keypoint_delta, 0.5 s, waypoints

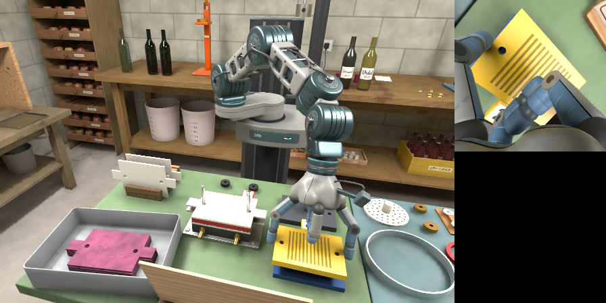R 182 456 427, -8 94 -33, -97 0 25, 138, tips 0 -76 158, -23 0 97, 0 82 156, 14 0 130. Base. Camera 510, 0 48 88, 100 -1 0

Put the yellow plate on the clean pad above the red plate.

R473393518485500504513500497t500505501i499500501m500492501r502500498 B500500499
